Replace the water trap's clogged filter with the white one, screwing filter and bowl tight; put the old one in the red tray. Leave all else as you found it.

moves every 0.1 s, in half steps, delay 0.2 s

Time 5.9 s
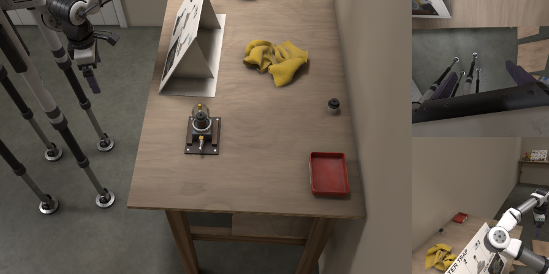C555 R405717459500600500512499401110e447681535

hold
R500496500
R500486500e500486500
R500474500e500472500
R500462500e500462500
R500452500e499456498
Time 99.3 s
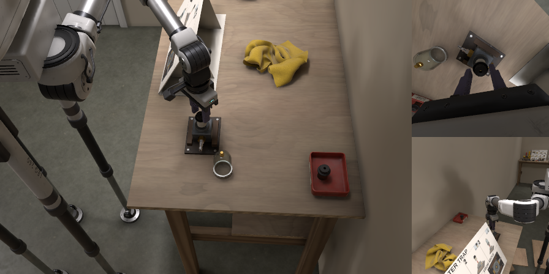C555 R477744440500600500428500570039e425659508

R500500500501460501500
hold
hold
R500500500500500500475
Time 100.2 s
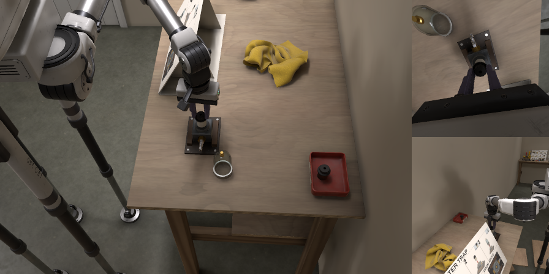C555 R477744440500600500402500520024e425658507

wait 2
R500500500499548499500
R500500500499594499500
R500500500499610499500e496512504
R500500500499610499500
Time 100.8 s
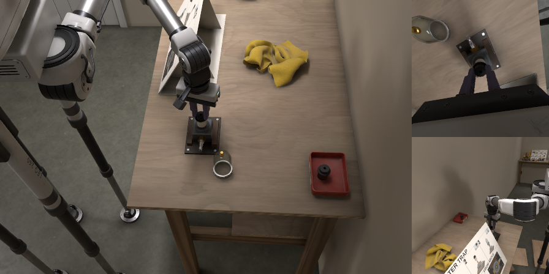C555 R477744440500600500410500543024e425658508

R500500500499612499500
R501500499497612497500
R501500499496610499500
R501500499497610500500
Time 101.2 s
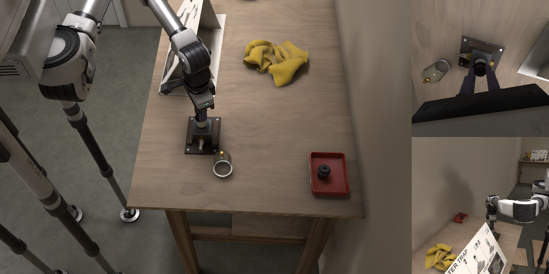C555 R477744440500600501471499596024e425660508

R501500499497612500500
R501500499497612500500
R500500497497612500500
R500500497497612500500
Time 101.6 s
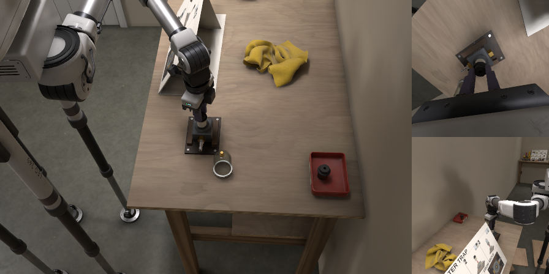C555 R477744440500600501560499580024e425661508

R500500497497610500500
R500500497497610500500e499514504
R500500497499612499500
R500500497499612499500
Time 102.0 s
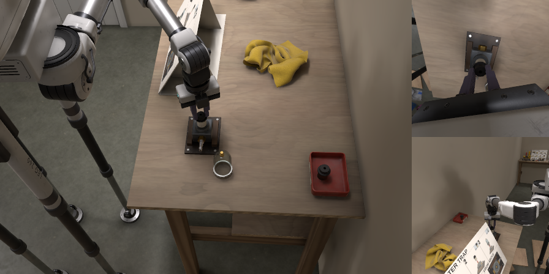C555 R477744440500600500598500520024e424662509

R500500497499612499500
R500500497497612500500
R500500497497612500500
R500500497499612499500e497512503
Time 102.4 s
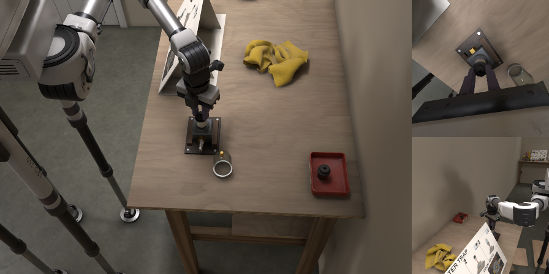C555 R477744440500600501581500441024e424663509

R500500497499610499500
R500500497497602500515
R500500497497566500500
hold
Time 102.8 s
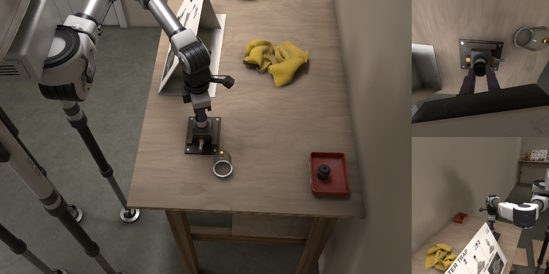C555 R477745440500600501503501400024e424665509

hold
hold
R499500501500500500500
R499500501500494500500
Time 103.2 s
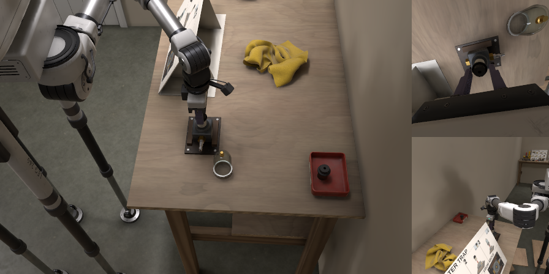C555 R477745440500600500492500400039e424665509

R500500500500456500500
R500500500500416500500
R500500500501398501500
R500500500501396501500
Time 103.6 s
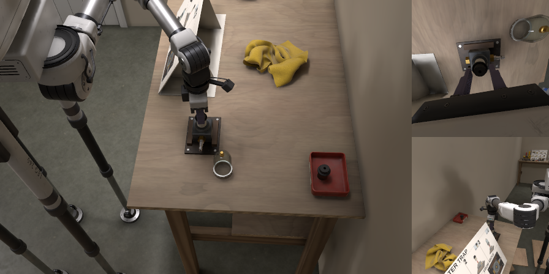C555 R477745440500600500514500401039e424665509

R500500500500396500500
R500500500500396500500e499504501
R500500500501396501500
R500500500501396501500
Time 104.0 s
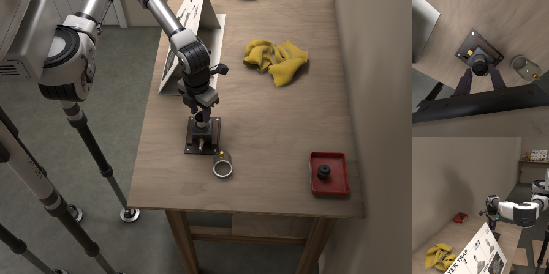C555 R477745440500600500580500439039e424663509

R500500500500394500500
R500500500500394500500
R500500500500396500500
R500500500500396500500
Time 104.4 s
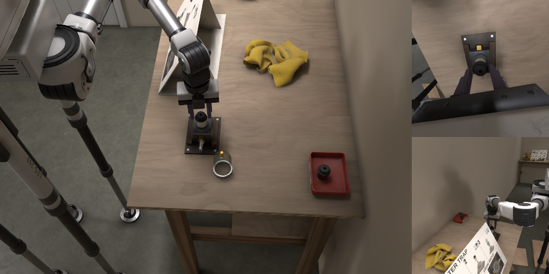C555 R477745440500600500599500514039e424663509

R500500500500396500500
R500500500500396503500
R500500500500396503500
R500500500501394501500
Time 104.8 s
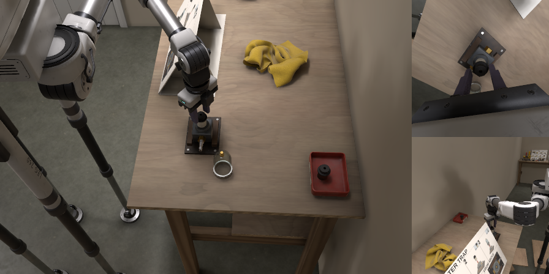C555 R477745440500600500561500579039e424662509

R500500500501394499500
R500500500500396500500
R500500500500396500500e499500499
R500500500501396501500
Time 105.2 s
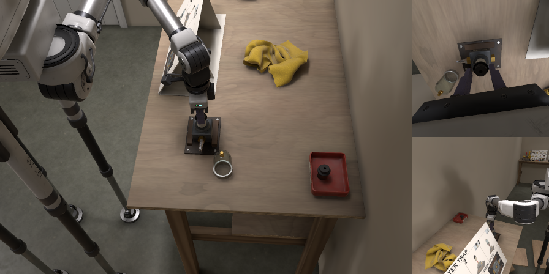C555 R477745440500600500477500597039e424660508

R500500500501396501500
R500500500500396500500
R500500500500394500500
R500500500501402501500
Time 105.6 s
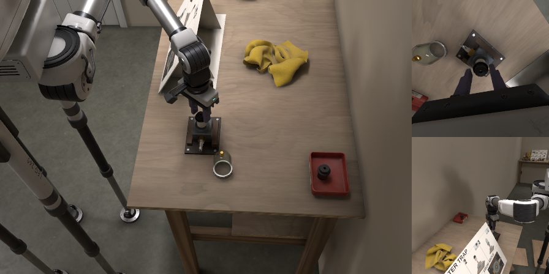C555 R477745440500600500421500561039e425659508

R500500500501440501500
R500500500500478500500
hold
hold
